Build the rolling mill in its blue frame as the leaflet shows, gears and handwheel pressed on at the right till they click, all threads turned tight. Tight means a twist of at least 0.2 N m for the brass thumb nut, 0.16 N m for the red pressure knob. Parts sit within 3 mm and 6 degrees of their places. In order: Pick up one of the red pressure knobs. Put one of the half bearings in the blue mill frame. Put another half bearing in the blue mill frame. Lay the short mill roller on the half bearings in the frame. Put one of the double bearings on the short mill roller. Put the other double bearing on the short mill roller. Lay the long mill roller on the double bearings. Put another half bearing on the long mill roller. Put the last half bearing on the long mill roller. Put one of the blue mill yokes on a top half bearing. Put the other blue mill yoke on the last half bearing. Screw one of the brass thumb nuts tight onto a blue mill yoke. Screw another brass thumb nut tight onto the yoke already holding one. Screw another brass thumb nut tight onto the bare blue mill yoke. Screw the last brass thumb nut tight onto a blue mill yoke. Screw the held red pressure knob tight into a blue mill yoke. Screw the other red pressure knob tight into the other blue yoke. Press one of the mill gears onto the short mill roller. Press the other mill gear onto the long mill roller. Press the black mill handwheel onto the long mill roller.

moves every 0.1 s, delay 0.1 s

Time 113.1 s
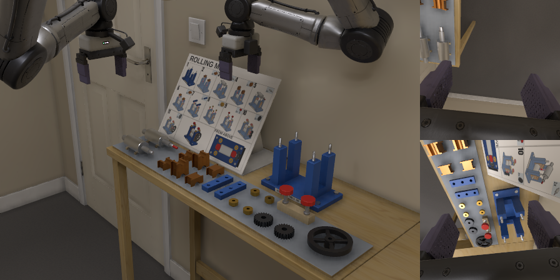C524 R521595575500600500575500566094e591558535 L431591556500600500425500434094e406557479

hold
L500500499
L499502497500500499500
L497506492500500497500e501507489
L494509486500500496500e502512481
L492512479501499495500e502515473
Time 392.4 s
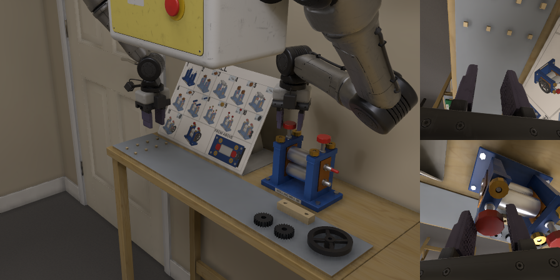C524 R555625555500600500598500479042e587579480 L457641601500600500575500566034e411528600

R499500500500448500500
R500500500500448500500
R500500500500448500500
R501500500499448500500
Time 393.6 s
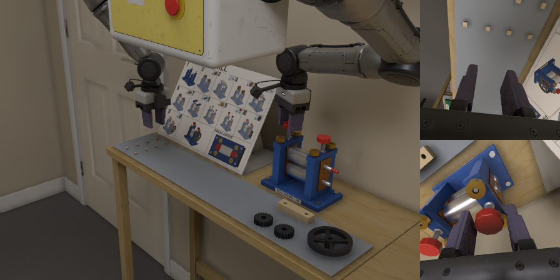C524 R555624555500600500463500593042e599559489 L457641601500600500575500566034e411528600

R500500500500543500500
R499501500500553500500
R499500501500556500500
R499500501500556500500e492516493
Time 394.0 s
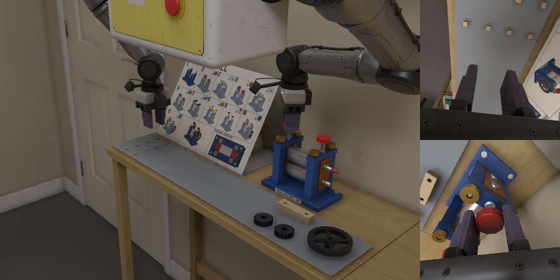C524 R555624555500600500512500599034e597564486 L457641601500600500575500566034e411528600

R499500501500556500500
R500500502500556500500
R500500502501555500500
R500500502501556500500
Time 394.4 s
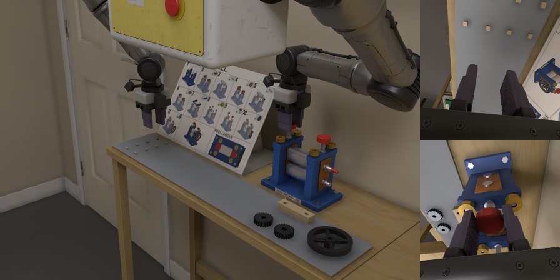C524 R555624554500600499580500560034e593571483 L457641601500600500575500566034e411528600

R500500502501556500500
R501500502501556500500e485516493
R501500502501555500500
R501500503501555500500
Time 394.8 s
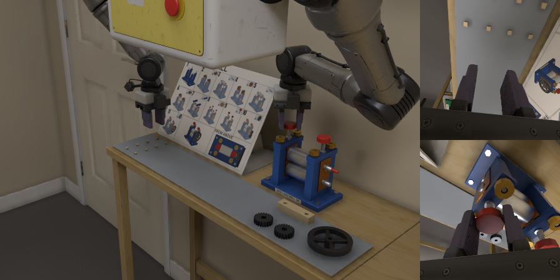C524 R554624554500600499596500473034e585580479 L457641601500600500575500566034e411528600

R502500502501556499500
R502500502501556499500
R502500502500556500500e478515495
R502500502500556500500
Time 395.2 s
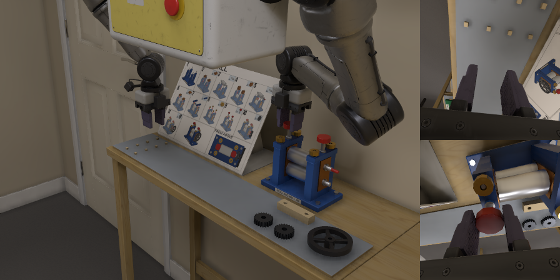C524 R554625554500600500556500417034e578586477 L457641601500600500575500566034e411528600

R503500502500556499500
R503500501500555499500
R503500501500551499500e474510497
R503500500500533500500
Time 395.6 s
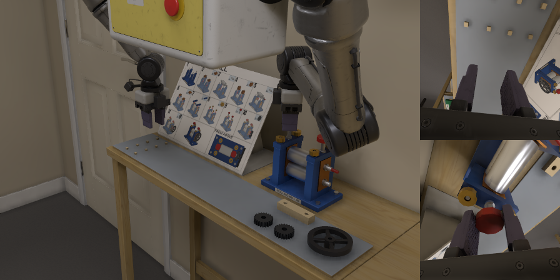C524 R554625555500600500469500405034e564593475 L457641601500600500575500566034e411528600

R503500500500513500500
hold
hold
R501500500500500500500
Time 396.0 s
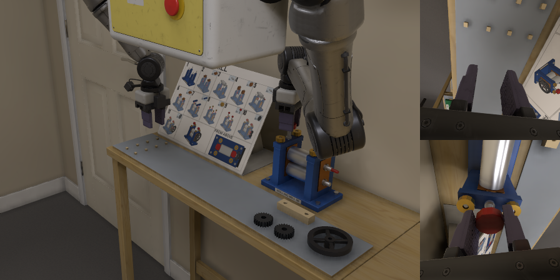C524 R554625555499600500450499413034e562593475 L457641601500600500575500566034e411528600

hold
hold
hold
R500500500500500500500
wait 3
R501500500500500500510
R502500500500499500508
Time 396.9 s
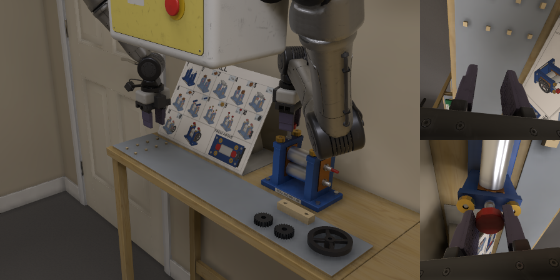C524 R554625555499600500450499414034e562593475 L457641601500600500575500566034e411528600

R502500500500496499500
R502500500500478499500
R500500500500459500500
R501500500500450500500
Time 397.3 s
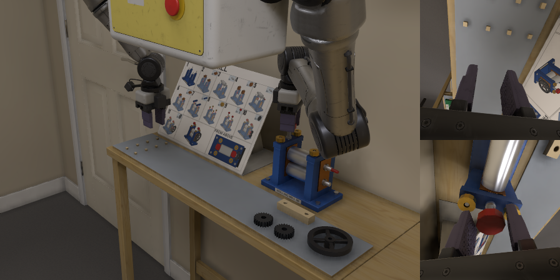C524 R554625555500600500469500405042e564593475 L457641601500600500575500566034e411528600

R500500500500449500500e528487504
R500500500500449500500
R501500500500448500500
R500500500500448501500
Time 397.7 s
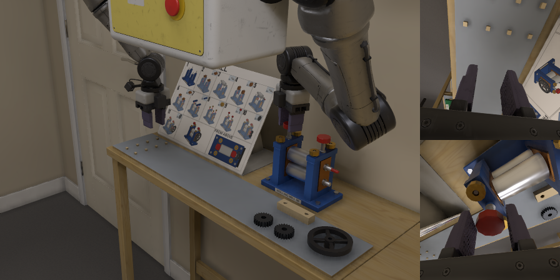C524 R555625555500600500543500410042e575588476 L457641601500600500575500566034e411528600

R500500500499449500500
R500499500500449500500
R500499500500449500500e520482507
R500500500499449500500
